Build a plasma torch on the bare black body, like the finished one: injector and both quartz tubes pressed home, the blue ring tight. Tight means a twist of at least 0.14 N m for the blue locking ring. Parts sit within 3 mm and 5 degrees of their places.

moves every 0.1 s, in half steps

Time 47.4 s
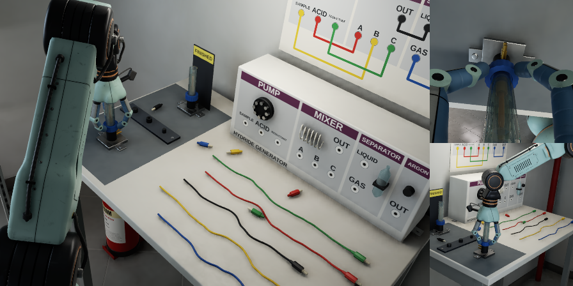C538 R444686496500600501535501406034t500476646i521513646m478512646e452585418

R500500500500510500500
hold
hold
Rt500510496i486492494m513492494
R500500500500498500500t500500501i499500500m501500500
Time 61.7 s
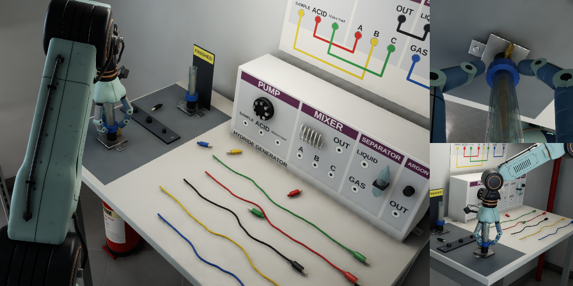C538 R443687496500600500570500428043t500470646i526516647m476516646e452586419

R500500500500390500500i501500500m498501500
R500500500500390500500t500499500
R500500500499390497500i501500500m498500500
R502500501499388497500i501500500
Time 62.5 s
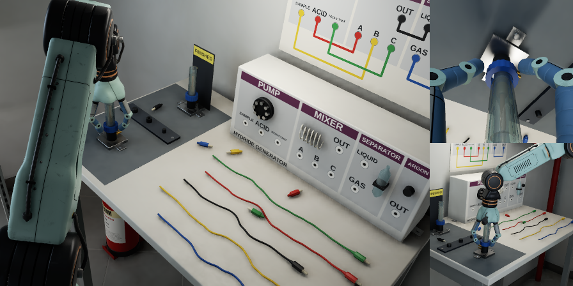C538 R443687496500600500563500577047t500468647i527515647m473516647e452586419

R500500500500388500500
R500500500500388500500
R500500500498390499500
R500500500498390499500
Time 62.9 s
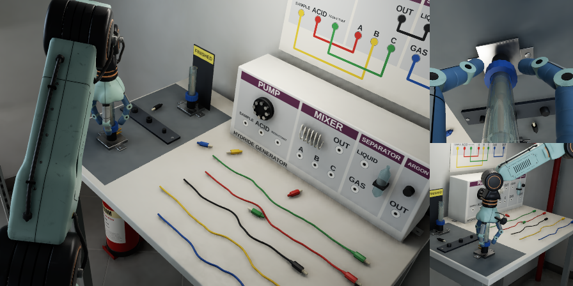C538 R443687496500600500484500599047t500468647i527515647m473516647e452586419

R500500500500390500500
R500500500501388498500
R500500500501390498500
R500500500498390499500
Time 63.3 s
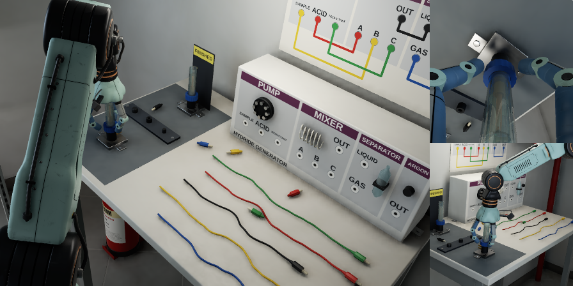C538 R443687496500600500415500553047t500468647i527515647m473516647e452585418

R500500500498390499500
R500500500500394500500
R500500500501412498500
R500500500501436498500
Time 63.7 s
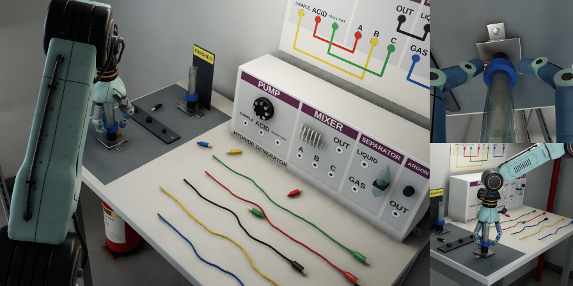C538 R443687496500600500401500484047t500468647i527515647m473516647e452586419

R500500500500466500500
hold
hold
Rt500506500i495497500m505497500
R500500500500502500500
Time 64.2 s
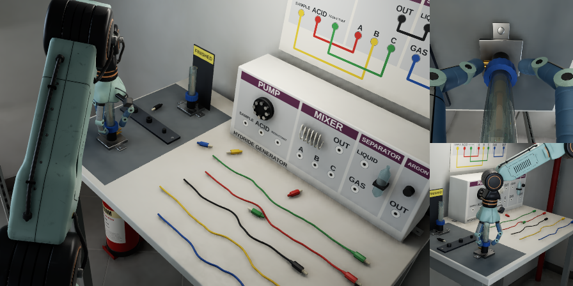C538 R443687496500600500403500474046t500469647i526515647m473516647e452586419

Rt500506500m505497500
R500500500500504500500t500501500i495497500m505497500
Ri499500500m505497500
R498500499500506500500t500507497i493496497m507496497
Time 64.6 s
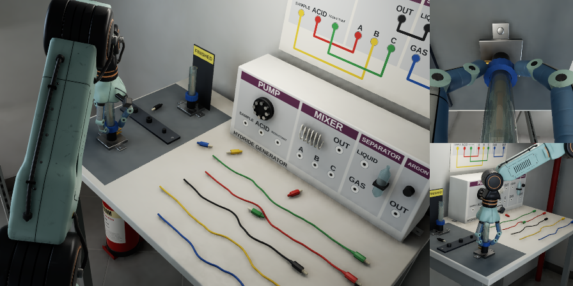C538 R443687496500600500403500476037t500472648i523513647m478513648e452586419

R500500500500522500500t500519493i481489490m519489490
R500500500500542500500t500524489i475486485m524485485
R500500500500570500500
R498500499500596500500t500521490
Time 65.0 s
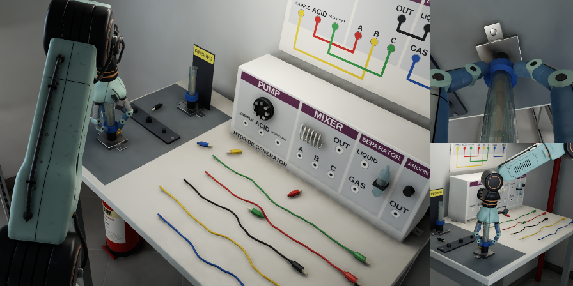C538 R443687496500600500400500509033t500474647i521512646m480513646e452586419

R498498499499606502500t500522490i474486486m524484485
R498498499501608503500t500525488i472484483m528482482
R498498499502606501500t500528486i469482480m531481479
R498498499500608500500t500529485i468481478m532480477
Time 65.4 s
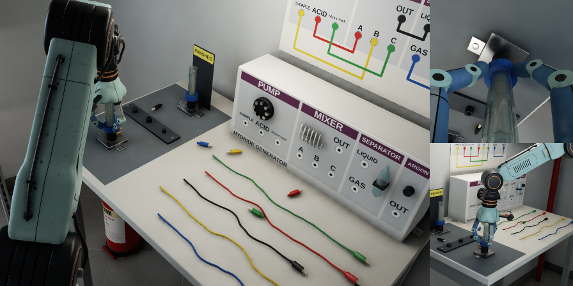C538 R443687496500600500438500578033t500475647i521512646m479512647e452586419

R498498499499608502500
R498498499501608503500
R499498497502608501500
R496498498500606500500
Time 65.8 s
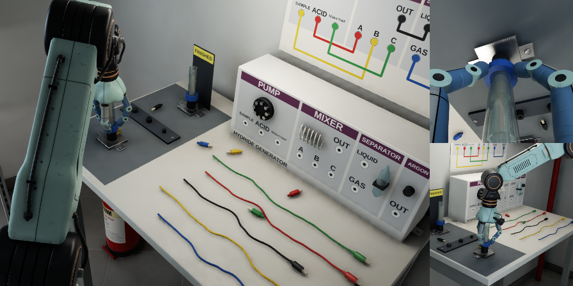C538 R444687496500600500516500599033t500475646i521512646m479513646e452586419

R496498498500606500500
R498498499502610501500
R498498499502608501500
R496498498502606501500
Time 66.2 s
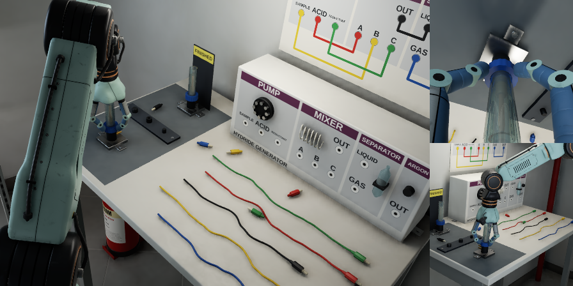C538 R444687496500600500582500557033t500476646i521513646m479513647e452586419

R496498498502608501500
R498498499501610503500
R498498499501608503500
R497498501500606500500
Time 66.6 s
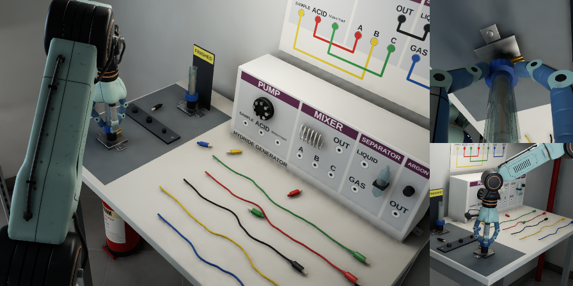C538 R444687496500600500598500479033t500476646i521513646m480513646e452586419

R497498501500602500500
R498498499502596501500
R498498499502584501500
R497498501500572500500t500527486i465483477m529476477
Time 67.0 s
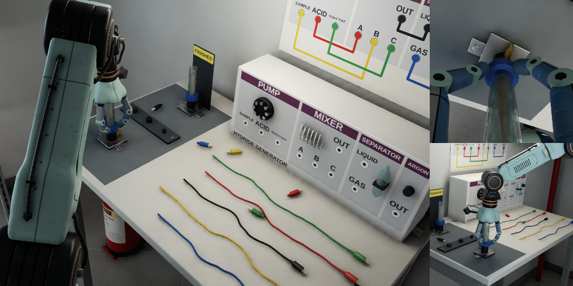C538 R443687496500600500560500420033t500476646i524510646m483516646e452586419

R499498502500560500500
R499498502500548500500i462487477m525473478
R502498501500530500500i460490477m522471479
Ri460493477m521467479
